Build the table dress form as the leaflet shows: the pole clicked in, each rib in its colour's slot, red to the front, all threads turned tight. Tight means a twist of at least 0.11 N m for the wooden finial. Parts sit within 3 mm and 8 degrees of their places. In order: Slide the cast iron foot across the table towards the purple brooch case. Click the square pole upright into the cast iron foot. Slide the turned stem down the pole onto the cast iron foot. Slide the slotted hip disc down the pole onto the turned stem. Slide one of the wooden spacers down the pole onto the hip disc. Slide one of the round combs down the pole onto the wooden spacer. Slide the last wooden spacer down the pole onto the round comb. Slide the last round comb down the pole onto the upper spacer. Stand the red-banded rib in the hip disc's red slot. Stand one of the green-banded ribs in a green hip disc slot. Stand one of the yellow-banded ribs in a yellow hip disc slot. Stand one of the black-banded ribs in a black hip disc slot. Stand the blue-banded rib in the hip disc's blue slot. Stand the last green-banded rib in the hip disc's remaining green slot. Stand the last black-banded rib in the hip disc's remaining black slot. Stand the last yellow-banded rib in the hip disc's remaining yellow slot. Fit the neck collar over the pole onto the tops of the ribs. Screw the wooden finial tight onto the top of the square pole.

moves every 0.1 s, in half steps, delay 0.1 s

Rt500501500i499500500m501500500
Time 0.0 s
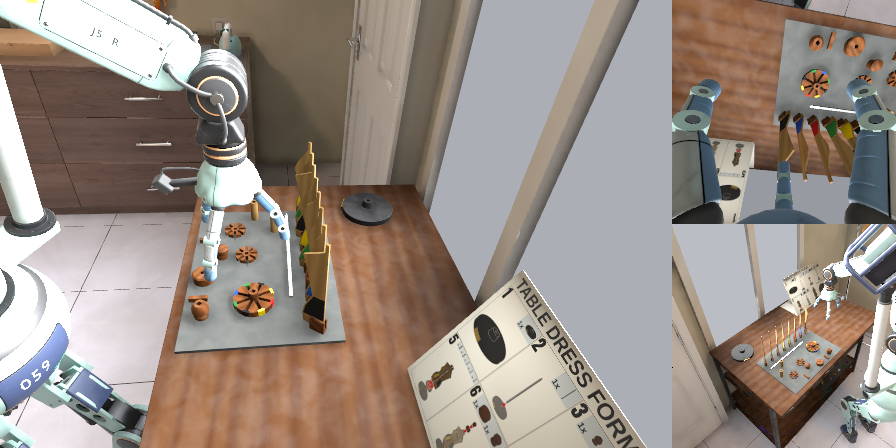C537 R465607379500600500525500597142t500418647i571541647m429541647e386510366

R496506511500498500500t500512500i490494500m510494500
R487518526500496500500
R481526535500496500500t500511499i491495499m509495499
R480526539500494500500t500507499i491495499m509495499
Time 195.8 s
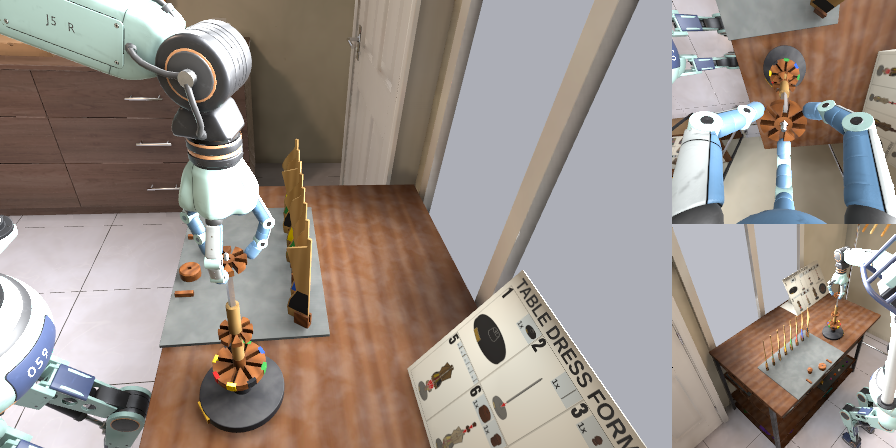C537 R468593353499600498587500451050t500467646i528516646m471517646e384518368

R500578502t500503499i497499499m503497499
R500586500t500502500i498499500
R500576500m503498499
R500550500i499499500
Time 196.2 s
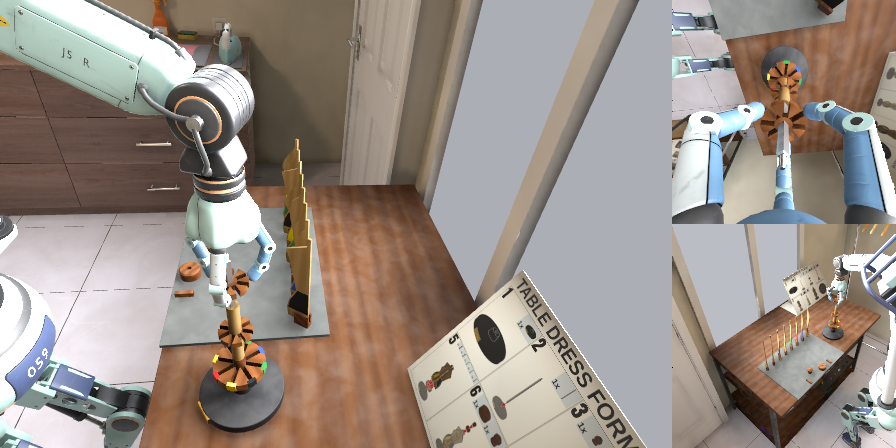C537 R468608353499600498587500451051t500467646i528517646m470516646e388520367

R500526500t500502500
R498510500
hold
R500502500
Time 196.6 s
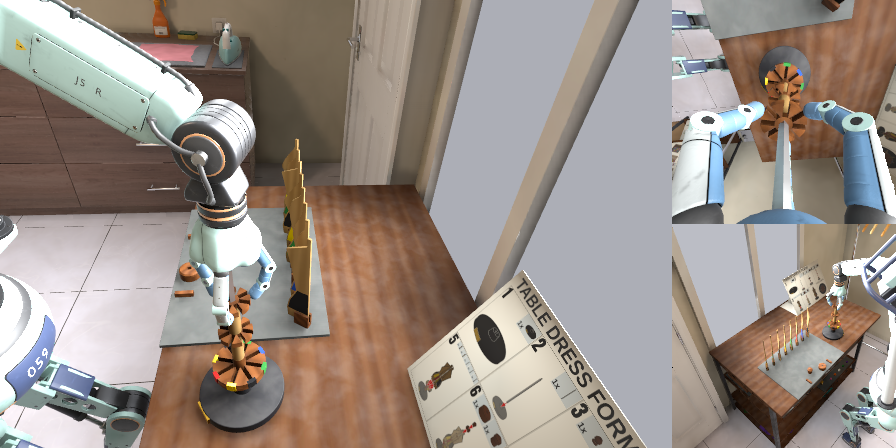C537 R468614353499600498587500451051t500467646i528517646m470517646e388521367

hold
Rt500501500i499499500m502499500
Rm501500500
Rt500499500i501501500m499501500
Rt500497500i503502500m497501500
Rt500494500i505503500m495502500
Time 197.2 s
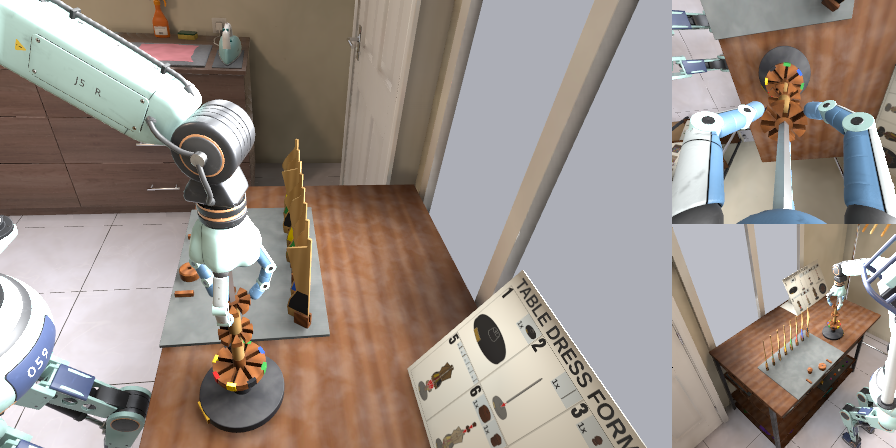C537 R468614353499600498587500451054t500465647i530518646m469518646e388521367

Rt500494500i505503500m495503500
Ri504502500m497502500
hold
Rt500499500
Rm500501501
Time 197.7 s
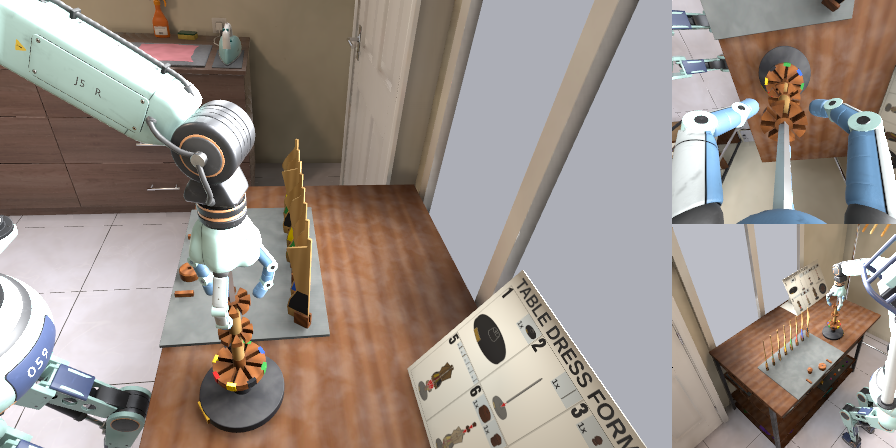C537 R468614353499600498587500451066t500459647i535521646m465521647e388521367

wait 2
R500464500
R500428500
R500406500
R500404500
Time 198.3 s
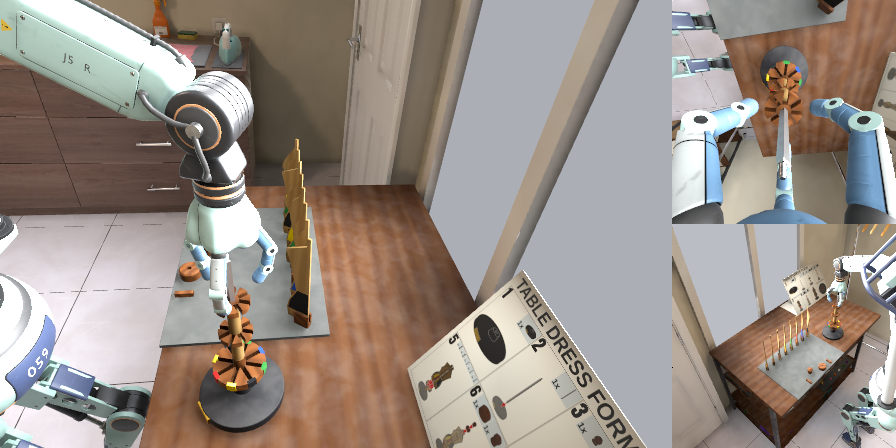C537 R468603353499600498587500451066t500459647i535521646m465521647e386519367

R502406500
R500422500
R500454500
hold
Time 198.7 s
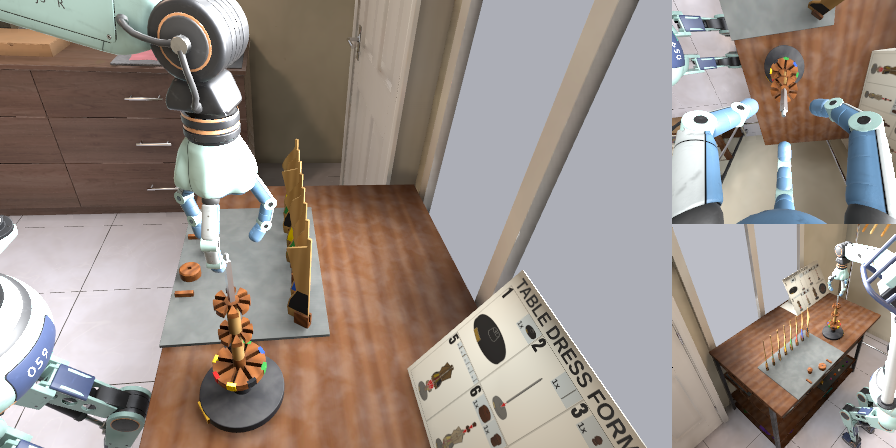C537 R468584353499600498587500451066t500459647i535521646m465521647e383518368

hold
hold
hold
hold
R500502500e500488500
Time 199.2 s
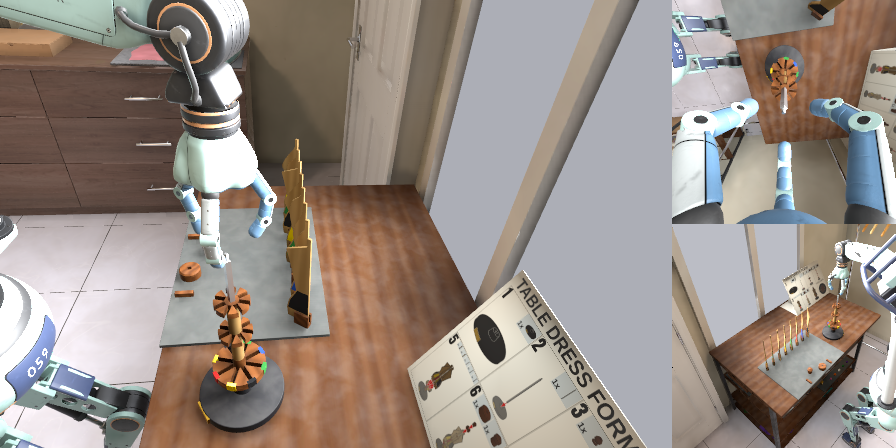C537 R468584353499600498587500451066t500459647i535521646m465521647e383518368

Re500478500
Re502470500
R500504500e504466499
Re504460499
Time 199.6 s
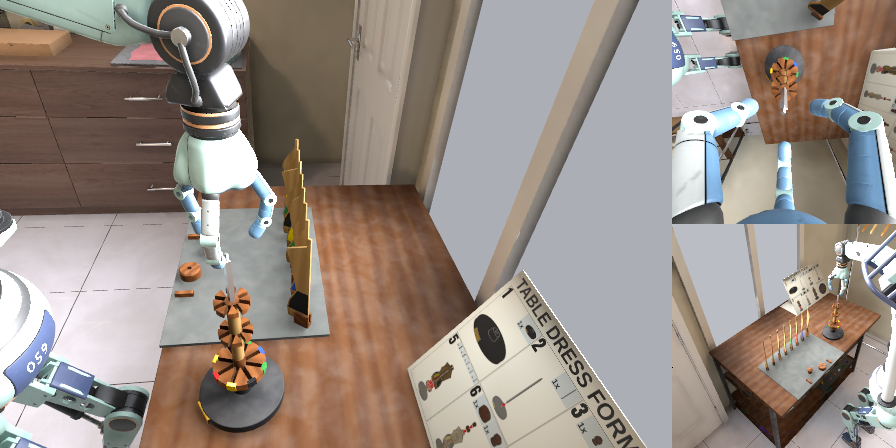C537 R468584353499600498587500451066t500459647i535521646m465521647e383512368

Re506458499
Re506456499
Re509456498
R500500500e509458498
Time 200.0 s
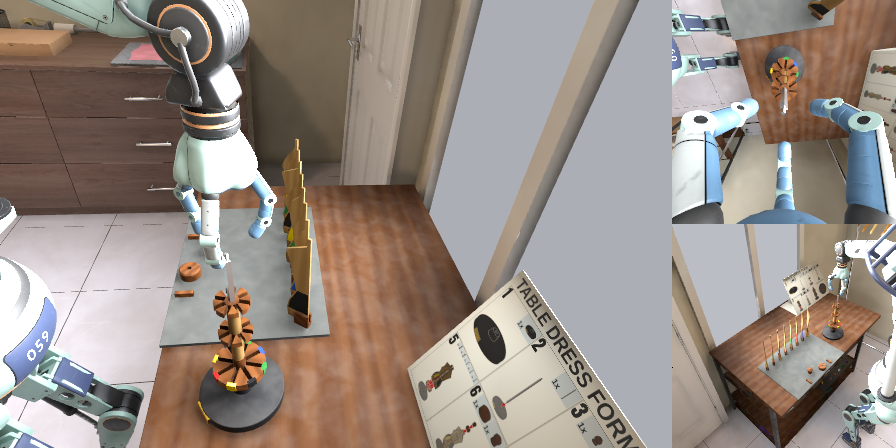C537 R468584353499600498587500451066t500459647i535521646m465521647e385503367

Re509464498
R500500500e506472499
Re504482499
hold
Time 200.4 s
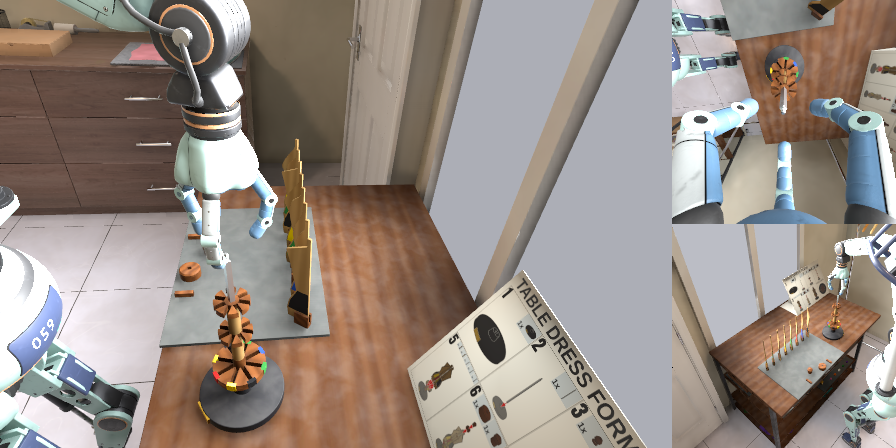C537 R468584353499600498587500451066t500459647i535521646m465521647e387496367

hold
hold
hold
hold
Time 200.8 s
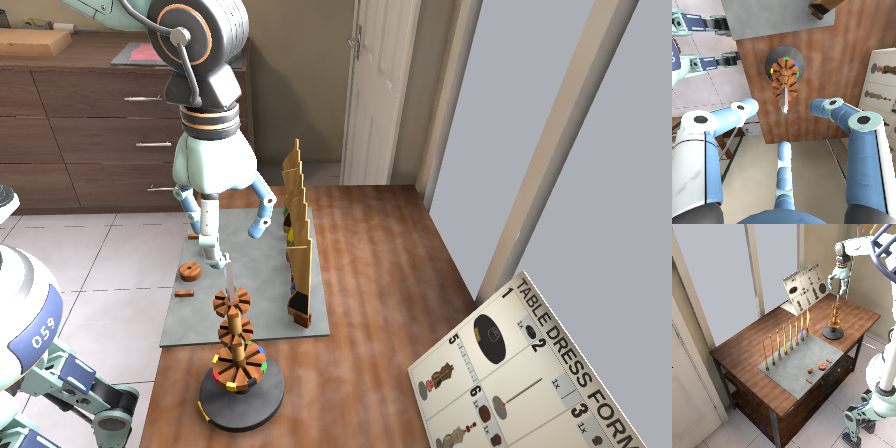C537 R468584353499600498587500451066t500459647i535521646m465521647e387496367

R504492501t500501500i500499501m501499500
R513464505500490498500t500512500i490494501m510493500
R524432513499478496500i490494500
R530416522497470495500t500512500i489494500m511493500
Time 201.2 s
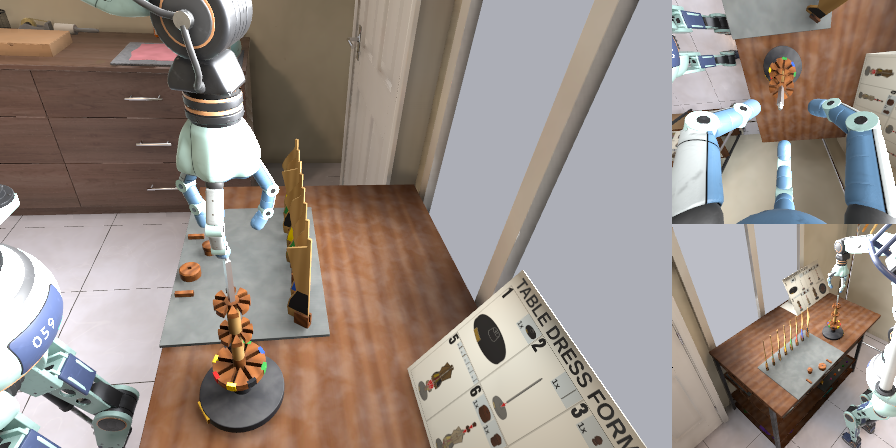C537 R471577354501600498591499458050t500468647i529517647m471516647e386496367

R534414535496466497500t500512500i489493500m511494500
R533434562496464497500t500504500i497498500m503498500
R530460583496464497500t500504499i495497498m506497498
R525480599496464497500t500505500i495497500m505497500
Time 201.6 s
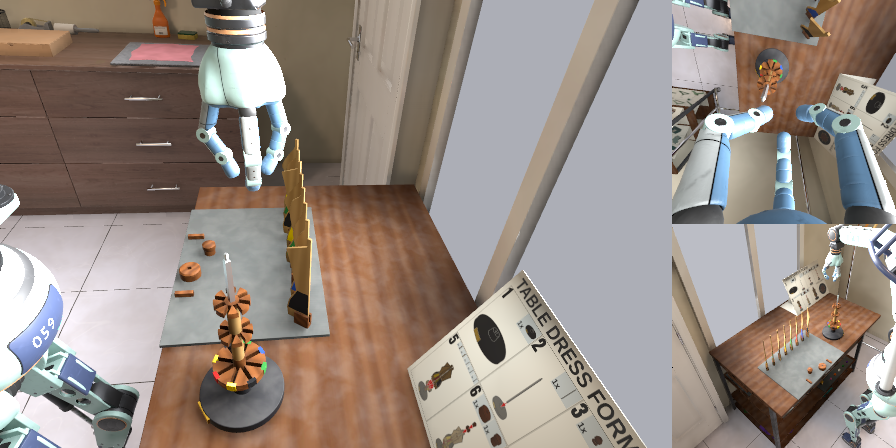C537 R477563364504600496598496480032t500476647i521512647m479512647e388497369

R521496602498468498500t500504499i495497498m505497498
R520500604497468495500i496498499
R520500606497468495500t500501500i499499500m501499500
R520500606496468497500t500503499i497498499m503499499
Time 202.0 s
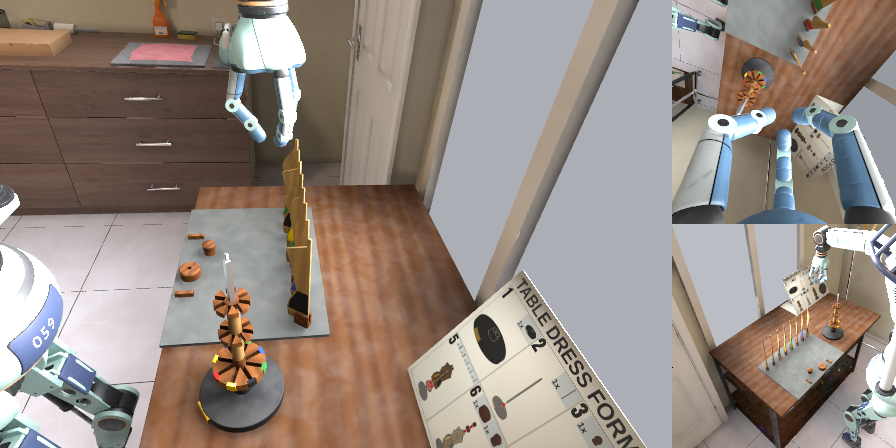C537 R482561390508600494599493508022t500480646i516509645m484509645e392499377

R521500602496470497500t500499500i500500501m500501500
R520502604496468497500t500502499i497499499m503499499
R519506602496468497500t500500501i500500501m500500501
R514526595496464497500t500502500i498499499m502499500
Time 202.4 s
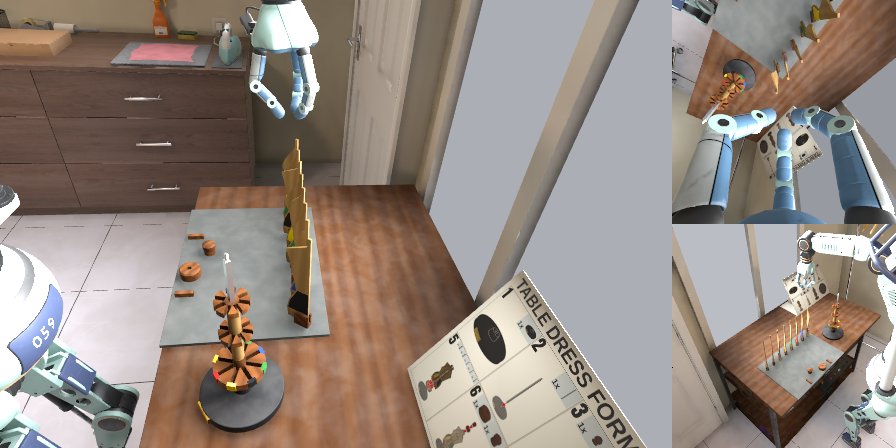C537 R486562412511599493595492532018t500482645i515509645m486509645e399504386

R509552579495462497500m501499500
R500578551495462497500t500499501i501501501m498501501
R493596523494464499500m498501501
R489602506494468499500
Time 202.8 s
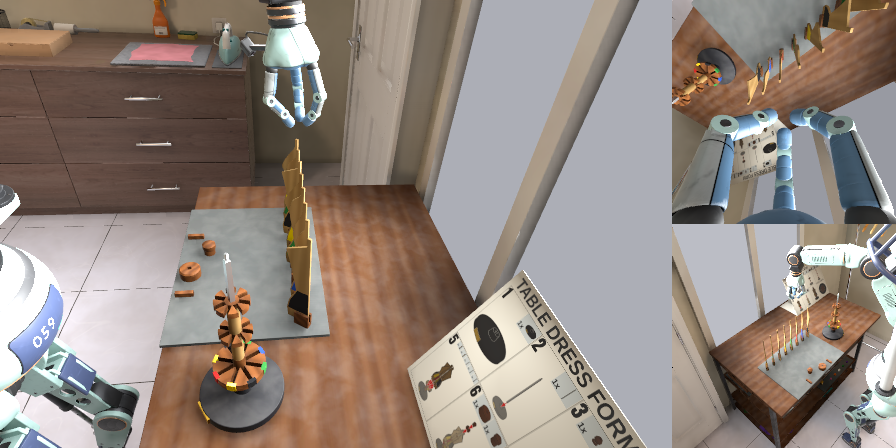C537 R487578424514599491582494557020t500482647i515509646m485509646e401506392

R487604502493470496500
R487602502493470496500
R485604501494468499500
R487604502494470499500
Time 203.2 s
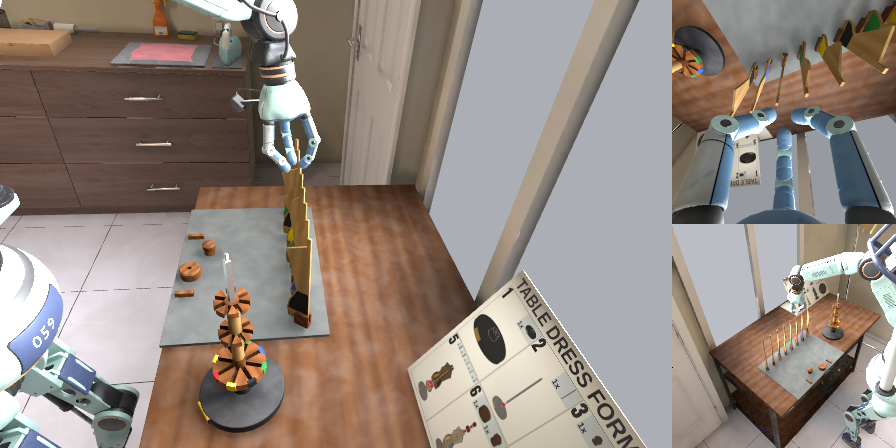C537 R484601425518598489566496575021t500481647i515509647m484509646e402508393

R487602502494470499500
R487596502494472499500
R489582502494476499500
R494548501496486499500
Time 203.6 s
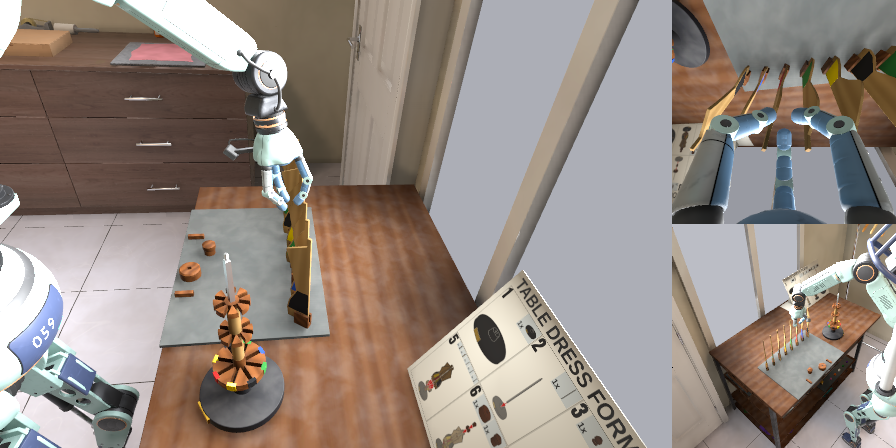C537 R482622425521597489549500587021t500481647i515509647m484509646e406512397

R498516500
R500500500
hold
R502500498500498500500
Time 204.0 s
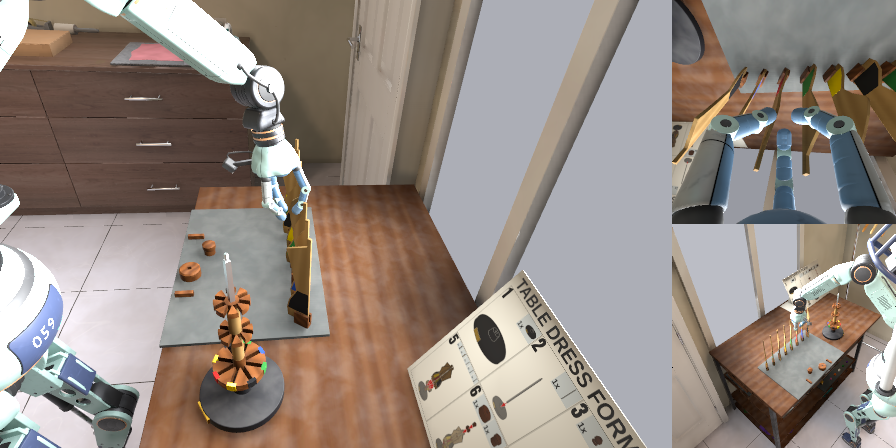C537 R482624425521597489547500588021t500481647i515509647m484509646e407513397

R516508489
R529516479500496498500
R535520478
R532516482
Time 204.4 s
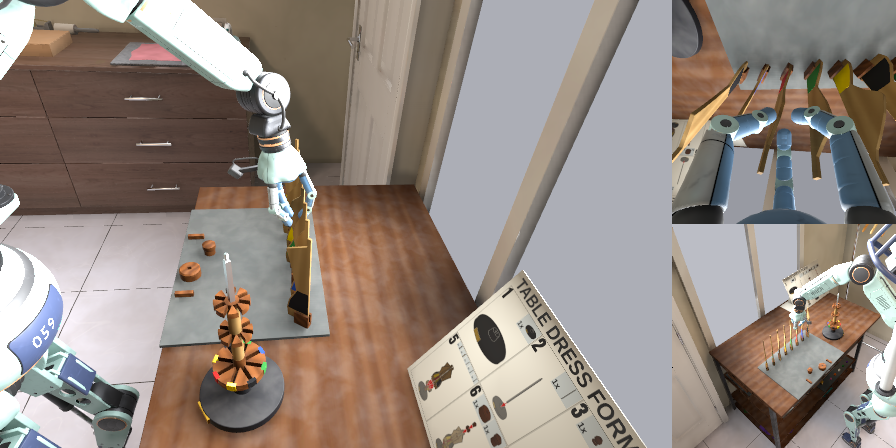C537 R486626422522597489545500589021t500481647i515509647m484509646e409514397

R520508490
R507502497
hold
Rt500506500i496497500m504498500
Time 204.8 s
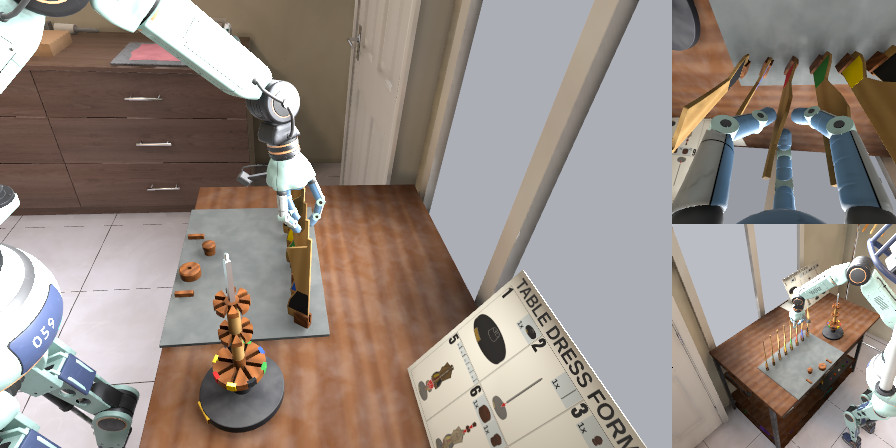C537 R490628420522597489545500589021t500481647i515509647m484509646e412517396

R500500500
Rt500506500i496497500m504498500
Rt500506500i495497500m504497500
Rt500506500i495497500m504497500
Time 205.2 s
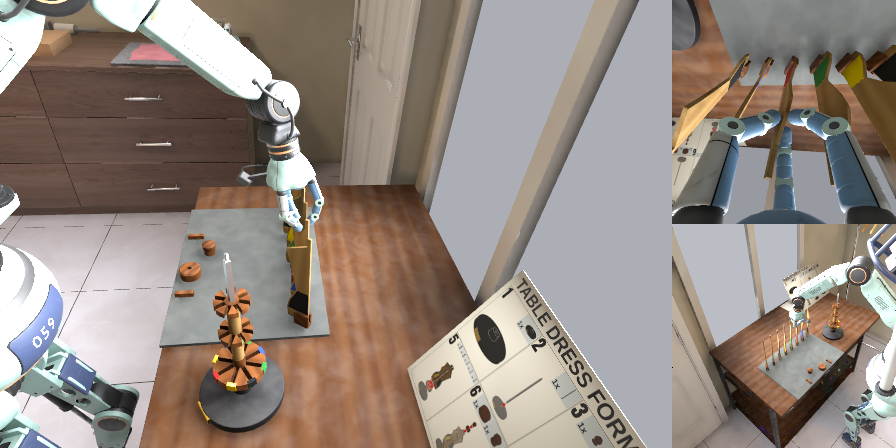C537 R490628420522597489545500589010t500488647i512507647m488507647e412517396

Rt500501499i499500499m504497500
Rm503498500
Rt500510495i490493494m509494495
Rt500518491i482488488m516490488
